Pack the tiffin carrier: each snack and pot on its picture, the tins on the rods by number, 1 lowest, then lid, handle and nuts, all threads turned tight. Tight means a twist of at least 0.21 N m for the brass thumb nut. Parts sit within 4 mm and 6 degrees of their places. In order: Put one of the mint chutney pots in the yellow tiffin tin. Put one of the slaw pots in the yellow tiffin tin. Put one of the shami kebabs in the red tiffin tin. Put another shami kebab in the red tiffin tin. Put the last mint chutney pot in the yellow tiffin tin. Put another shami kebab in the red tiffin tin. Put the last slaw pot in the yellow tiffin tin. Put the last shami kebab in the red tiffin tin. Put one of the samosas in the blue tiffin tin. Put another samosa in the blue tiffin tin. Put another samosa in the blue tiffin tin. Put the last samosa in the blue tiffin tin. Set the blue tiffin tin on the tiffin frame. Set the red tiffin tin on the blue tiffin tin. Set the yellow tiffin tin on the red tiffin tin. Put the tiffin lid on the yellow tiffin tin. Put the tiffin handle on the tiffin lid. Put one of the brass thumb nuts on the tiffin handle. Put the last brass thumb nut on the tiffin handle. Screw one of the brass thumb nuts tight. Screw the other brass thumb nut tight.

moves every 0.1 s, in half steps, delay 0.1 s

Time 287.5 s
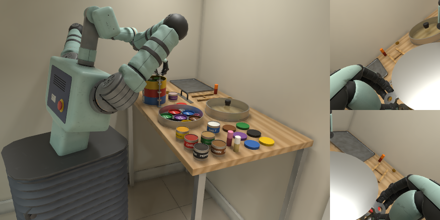C523 R495581562495599516592498539015t512525604i520552606m506552606e509518481 L479581599508598483408501462015t513476604i520448605m506448605e380537603

R499502497501500498500 L499502497501500498500
R499506497502500497500 L499508497502500497500
R499510497 L498510496502500497500
R499516497 L498514496
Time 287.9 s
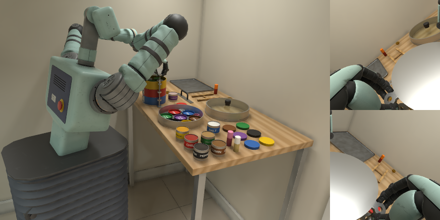C523 R495582562496598517592497539015t512525604i520552606m506552606e508518481 L480583599510598484408503462015t513476604i520448605m506448605e380538603

R499524497t502510497m499495498 L499524497
R499530497 L501530498
R499526497 L500524496
R499518497 L500516496
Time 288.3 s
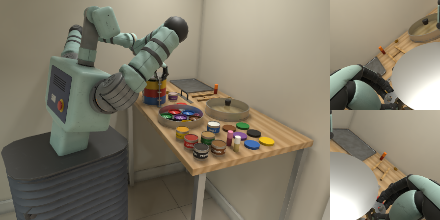C523 R495588562496598517592497539015t513525604i520552606m505552605e509521483 L480589600510598484408503462015t513476604i520448605m506448605e380539604

L499506497
hold
hold
hold
R500498496t501507499i500496499m500496499 Lt501493499
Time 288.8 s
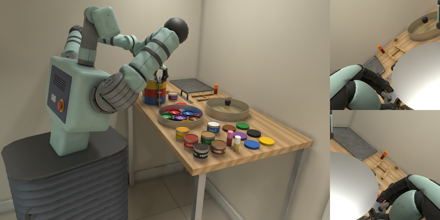C523 R495590562496598517592497539015t513525604i520552606m505552606e509522484 L480591600510598484408503462015t513476604i520448605m506448605e380540604

Rt500502500i500499500m500499500 Lt500498500i500501500m500502500
Rt500499500i500501500m500501500 Lt500501500i500499500m500499500
Ri500501500m500502500 Li500498500m500498500
Rt500499500i500502500m500502500 Lt500501500i500498500m500498500
Rt500498500i500503500m500503500 Lt500502500i500497500m500497500
Rt500494500i499507500m500506500 Lt500505500i500494500m500494500
Rt500495500i500506500
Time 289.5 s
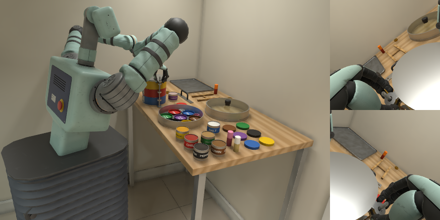C523 R495590562496598517592497539021t513522605i520556606m505555606e510522484 L480591600510598484408503462021t513478605i520445605m506445606e380540604

Rt500497500 Lt500502500
Ri500501500
R499494497 L499494494
R499482497498500499500m501500499 L499482494
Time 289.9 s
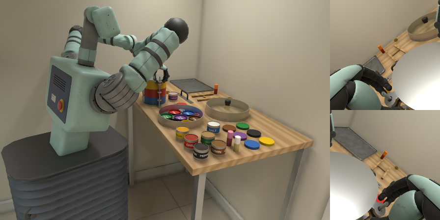C523 R495590562496598517592497539030t513518605i520561606m505560606e510522484 L480591600510598484408503462029t513481605i520440605m506440605e380540604

R500468496 L500466496498500499500
R501450494 L505446496
R505436492 L511436497501500503500e517476492
R526446481497498498500 L533448497504500505500
